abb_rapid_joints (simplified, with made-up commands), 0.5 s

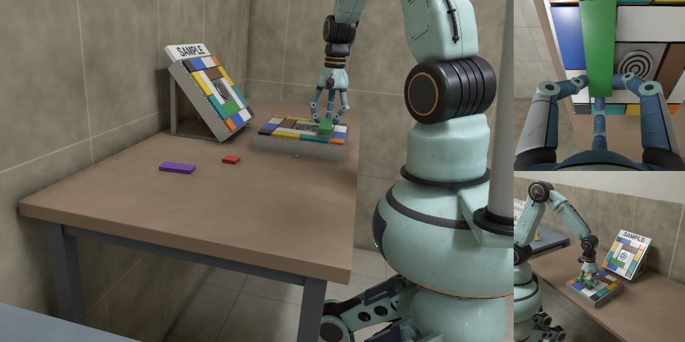R joints 58 15 120 13 41 -37, 201 -342 81, -1 0 -100, 86 -50 -1, 34, tips 0 -25 146, 24 14 146, -18 11 145. Torso joints 214. Base. Camera 133 805 328, 22 -91 -36, -96 -26 6
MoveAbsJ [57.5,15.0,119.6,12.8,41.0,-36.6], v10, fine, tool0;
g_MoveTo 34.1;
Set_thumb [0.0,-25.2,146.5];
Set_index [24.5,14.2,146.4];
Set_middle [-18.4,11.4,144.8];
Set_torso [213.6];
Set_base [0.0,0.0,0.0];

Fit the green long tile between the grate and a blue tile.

MoveAbsJ [57.0,14.9,121.2,12.2,37.9,-34.3], v20, fine, tool0;
g_MoveTo 19.6;
Set_thumb [1.0,-7.2,138.5];
Set_index [3.4,-3.7,134.4];
Set_middle [-5.4,3.4,138.8];
Set_base [-0.2,-0.1,0.0];
